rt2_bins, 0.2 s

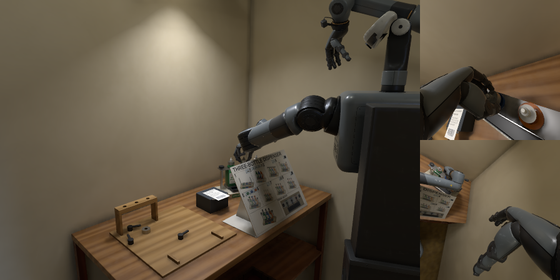R 386 118 691, -7 -39 -92, 89 39 -23, 96, tips 17 -13 122, 29 106 123, 6 107 125, -18 107 121. L 569 544 181, -1 1 -100, -4 -100 -1, 30, tips 21 -23 124, 26 -72 125, 6 -67 124, -13 -40 58. Base. Camera -967 268 653, 93 29 -23, 29 -96 -1

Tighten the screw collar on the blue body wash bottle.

0 128 128 128 128 128 128 0 128 128 128 128 128 128 128 128 128 128 128 128 128 129 128 128 128 143 168 128 131 128 128 126 128 128 126 128 128 128 128 128 128 128
